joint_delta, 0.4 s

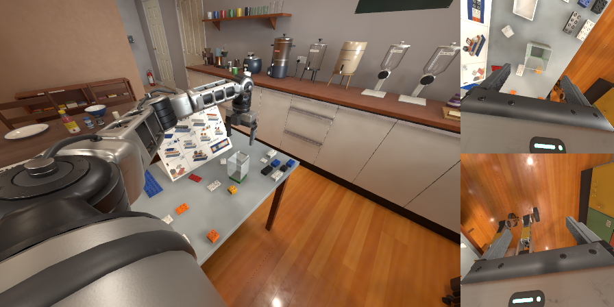R joints 103 78 -97 143 -84 91 -116, 271 -260 260, 0 0 -100, 0 -100 0, 110. L joints 79 56 -71 68 -99 96 21, 516 420 236, 0 0 -100, 16 -99 0, 102. Torso joints 473. Base. Head 45 38. Camera 101 61 579, 56 56 -61, 71 -71 0

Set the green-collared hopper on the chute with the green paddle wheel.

R500501500500500500500500 L430494487489489418497500 B500500500
